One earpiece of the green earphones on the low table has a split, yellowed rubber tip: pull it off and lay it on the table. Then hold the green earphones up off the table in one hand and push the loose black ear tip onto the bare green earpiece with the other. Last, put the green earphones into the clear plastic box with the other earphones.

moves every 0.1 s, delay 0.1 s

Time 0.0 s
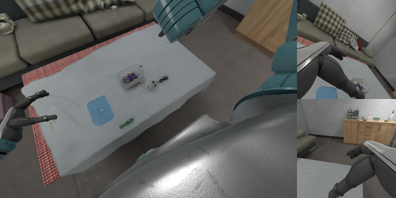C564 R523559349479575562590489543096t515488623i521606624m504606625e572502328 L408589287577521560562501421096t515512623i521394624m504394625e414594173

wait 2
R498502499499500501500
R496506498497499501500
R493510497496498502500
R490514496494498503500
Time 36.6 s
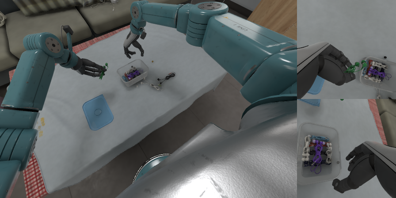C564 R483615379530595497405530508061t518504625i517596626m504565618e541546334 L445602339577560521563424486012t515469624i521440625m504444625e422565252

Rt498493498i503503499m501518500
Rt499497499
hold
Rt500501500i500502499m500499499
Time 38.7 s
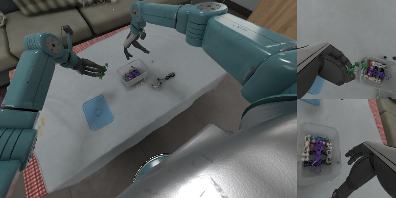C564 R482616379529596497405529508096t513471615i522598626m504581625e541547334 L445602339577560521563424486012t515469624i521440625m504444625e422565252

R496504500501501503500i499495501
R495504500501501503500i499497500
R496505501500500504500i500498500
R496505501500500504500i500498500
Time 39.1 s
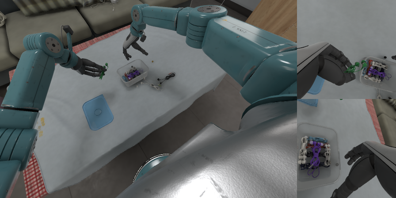C564 R480617380525597498404525509096t514474617i521593627m504580625e542548333 L445602339577560521563424486012t515469624i521440625m504444625e422565252

R496505500500501503500i500497500
R496505500501501503500i500497500
R496505500501500503500i500497500
R497504500500500503500i500497500 Li499515494m501504498
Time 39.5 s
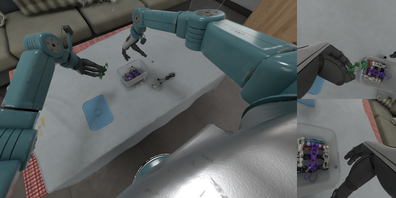C564 R478620380520598498402520509096t514474617i521590627m504580625e542550333 L445602339577560521563424486012t515469624i521440625m504444625e422565252

R497503500i500497500
R498502500500501501500
Ri500498499
hold
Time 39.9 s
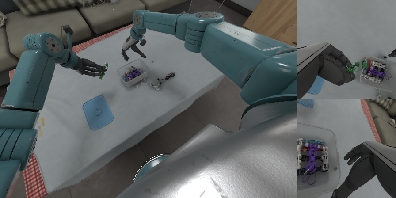C564 R477621380517598498402518510095t514473617i521586627m504580625e541551333 L445602339577560521563424486012t515469624i522441625m505444625e422565252

Ri500497499
Ri500496499
Ri500501499m500503500
Ri499505500m500510501
Ri499505500m500510501
Rm500511500
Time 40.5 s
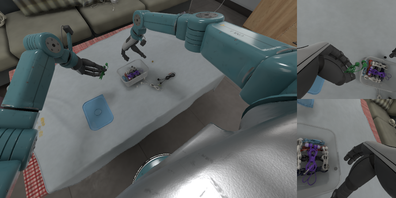C564 R477621380517598498402518510096t514473617i521585625m504584626e542551333 L445602339577560521563424486012t515469624i522441625m505444625e422565252

Ri500502501m500510500
Rm500510499
Ri500503500
Ri500504500
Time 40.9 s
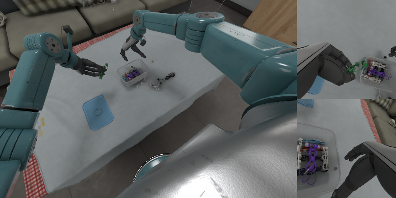C564 R477621380517598498402518510096t514473617i521589626m504598626e542551333 L445602339577560521563424486012t515469624i522441625m505444625e422565252

Ri500504500
hold
Ri500503500
Ri500503500
Ri500503500
Ri500504500
R501500501i500504499
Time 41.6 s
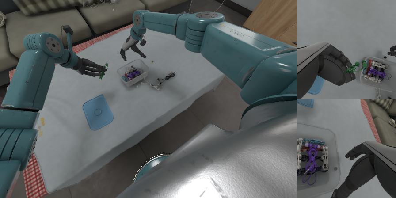C564 R477621380517598498402518510096t514473616i521597626m504601625e542551333 L445602339577560521563424486012t515469624i522441625m505444625e422565252

R502499501500499499500
R504498501500499497500i501504499
R506497501500500495500i501505499
R507498501499500494500 Lt504481494
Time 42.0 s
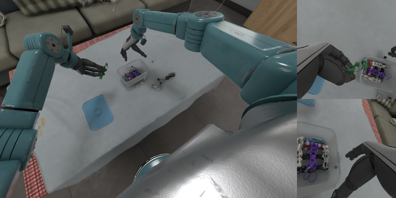C564 R479620380520598498403520509096t514473616i521600626m504601625e541551333 L445602339577560521563424486012t515469624i522441625m505444625e422565252

R507499501499500494500i500503499
R506501500499500495500i500501500
R504504500500500497500
R502508500
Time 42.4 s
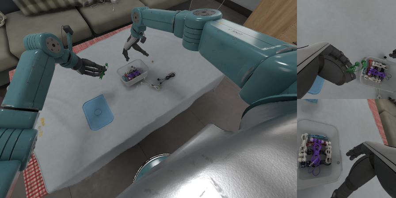C564 R482620380528596497404528509096t514473616i521604625m504601625e539550332 L445602339577560521563424486012t516469624i522440625m505444625e422565252

R500511500i500502499
R500511500
R500511500i500504499
R500511500
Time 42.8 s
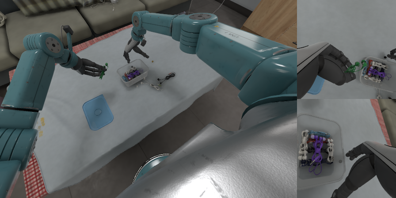C564 R482624380528596497405528509096t514473616i521601626m504601625e537552331 L445602339577560521563424486012t516469624i522440625m505444625e422565252

R500511500i500503499
R500510500i500499500
R500508500i500497501
R499505500i500497501
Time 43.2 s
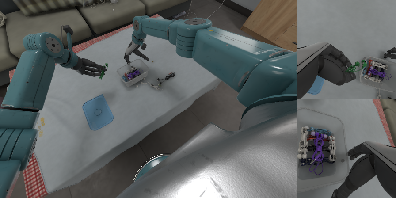C564 R482629380528596497405528509096t514473616i521604625m504601625e534554330 L445602339577560521563424486012t516469624i522440625m505444625e422565252

R500503501i500497501
Ri500499500
hold
Ri499500500
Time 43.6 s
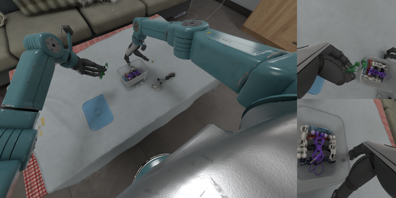C564 R482630380528596497405528509096t514473616i521601626m504601625e532555329 L445602339577560521563424486012t516469624i522440625m505444625e422565252

Ri500499500
Ri500499500
R500501499
R501503499
R501506499500499499500
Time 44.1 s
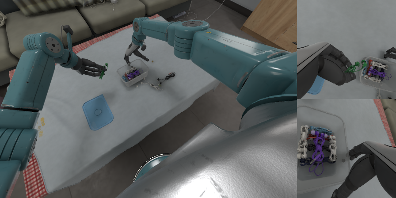C564 R482630380528596497405528509096t514472616i521601625m504601625e533555329 L445602339577560521563424486012t516469624i522440625m505444625e422565252

R501508498
R501507497500499499500
R503505498
R504502499
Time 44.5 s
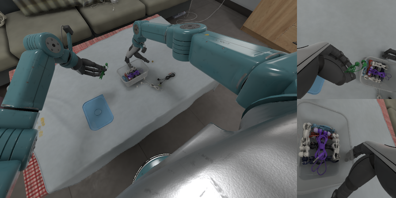C564 R483633379529596498405530508096t514472616i521601625m504601625e532556328 L445602339577560521563424486012t516469624i522440625m505444625e422565252

R506501500
R507501502
R508501504m501499501
R508501505
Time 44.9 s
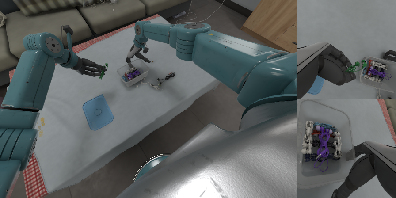C564 R485633380529596498405529508096t514472616i521601625m504602625e535557329 L445602339577560521563424486012t516469624i522440625m505444625e422565252

R507501504m500498501
R506501503 L500500500t502481494
Rm498498500
hold
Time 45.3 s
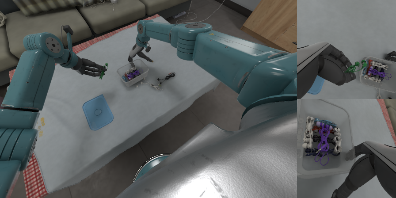C564 R487633381529596498405529508096t514472616i521601625m505601626e536557329 L445602339577560521563424486012t516469624i522440625m505444625e422565252

R501501500m498500499
hold
Rm500503499
Rm501504500
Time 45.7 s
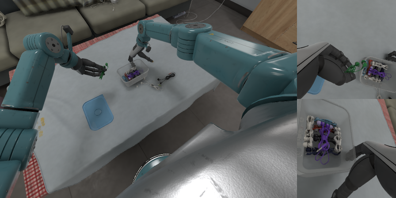C564 R488633381529596498405529508096t514472616i521601625m503600625e536557329 L445602339577560521563424486012t515469624i522441625m505444625e422565252

Rm502504500
Rm503503501
R501501500
R504501501499501499500m502501501
R508501503499501498500m500500501
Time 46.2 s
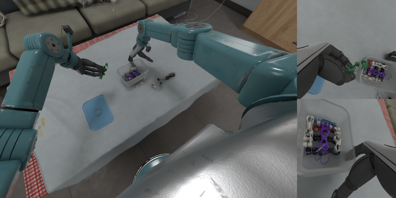C564 R488633382529596498405529508096t514472616i521601625m505602625e536557330 L445602339577560521563424486012t515469624i522441625m505444625e422565252

R511501504500502497500m498497501
R512501504500503497500m496494501
R513501505500503497500m495493500
R513501505499503498500e506496502
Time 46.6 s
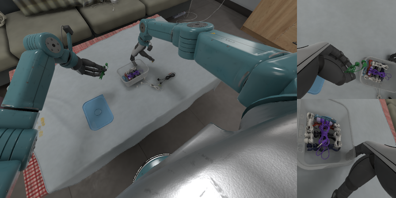C564 R491633383531595497406531510096t514472616i521601625m504602626e537556330 L445602339577560521563424486012t515469624i522441625m505444625e422565252

R513501504499504499500m498498499e510496504
R513500503500505499500m501502499e515497504
R514500503500505500500m504506499e518498504
R514501503500505501500i500499501m503504500e519498503
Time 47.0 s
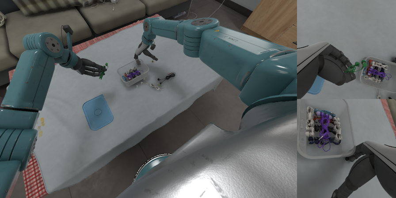C564 R497634383533594494407533515096t514472616i521601625m501597625e542556330 L445603337577560522563424486012t515469624i522441625m505444625e422566251

R514501502500505501500i500500501e521499503
R513501501500505501500m500500501e519499502
R509501500500504501500i500503499m500499502e514499501
R504498500
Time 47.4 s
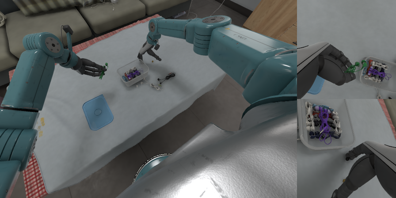C564 R503633385530595492408531523096t514472616i521600626m504602625e550554333 L445602339577560521563424486012t515469624i522441625m505444625e422565252

R500495501m500497501
R498489502500500500500i500503499
R498482502m500500499
R500482502
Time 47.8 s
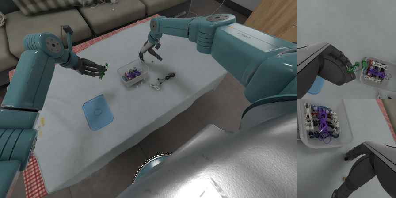C564 R503631386530595492408531524096t514472616i521603625m504600626e552553333 L445602339577560521563424486012t515469624i522441625m505444625e422565252

R500488501
R500495500
hold
hold
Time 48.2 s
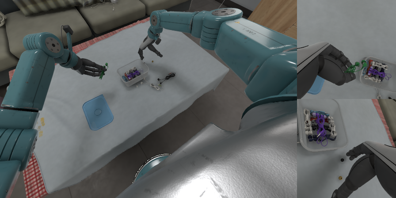C564 R503625386530595492408531524096t514472616i521604625m504601626e554550334 L445602339577560521563424486012t515469624i522441625m505444625e422565252

hold
Rm500499500
Rt500502501i498501499m500486499
Rt501508504i496501499m500458484
Rt501513506i495502499m501448461
Rt501513506m502463454
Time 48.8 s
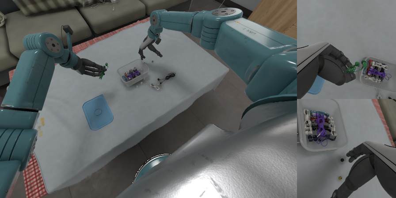C564 R503625386530595492408531524096t514475617i519602625m504581622e554550334 L445602339577560521563424486012t515469624i522441625m505444625e422565252

Rm502485467
hold
Rm500499495
hold
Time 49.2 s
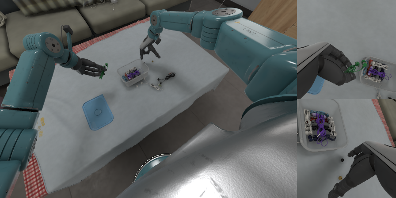C564 R503625386530595492408531524072t515487623i516606624m506544576e554550334 L445602339577560521563424486012t515469624i522441625m505444625e422565252

Rt500507502i499495502
R499501501501501501500t500513502i499489502
R499502501501502502500t500513501i499489501
R498503501501503504500t500510500i500488497
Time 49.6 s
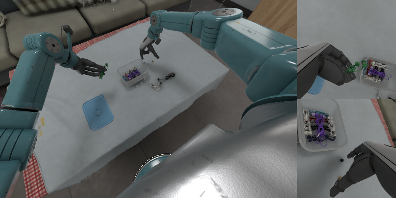C564 R503625386529595492408530525059t515496625i515597626m506543574e554550334 L445602339577560521563424486012t515469624i522441625m505444625e422565252

R497504502502503505500i500490492
R497505501502503505500i500488484
R497505501502504505500t500500497i501489485
R497504502502504505500t501504493i502490491
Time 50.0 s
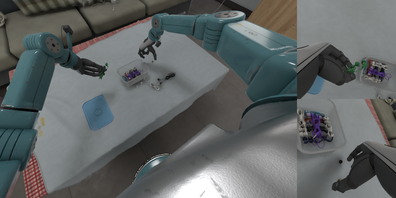C564 R501627387522597493407523530042t515504625i515580613m506543574e557552334 L445602339577560521563424486012t515469624i522441625m505444625e422565252

R497504502502504505500t501510485i502490497
R497505501502504505500t500510484i501489500
R497505501502503505500t500510488i500495500
R497505501502503505500t501510495i501496500
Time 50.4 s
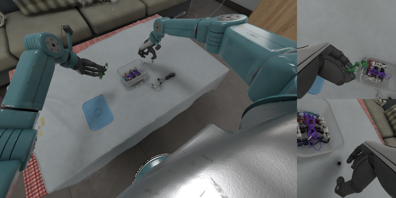C564 R500629388515599495408515536025t516515609i517568608m506543574e560553333 L445602339577560521563424486012t515469624i522441625m505444625e422565252

R497505501501504505500t501510499i500498500
R497504501501504505500t500505500
R497504501502503504500t500500499i501495498m500500499
R498505501502503504500t500501500i500499500m500501500
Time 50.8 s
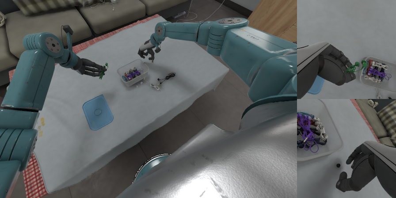C564 R498631388507600497409508541014t516525607i517565608m506543574e562555333 L445602339577560521563424486012t515469624i522441625m505444625e422565252

R498505502502503505500t501503500m500500501
R497505502502503504500t501504500m500500501
R498505501501503503500t500502499i500498499
R499505500t500502500i500501500
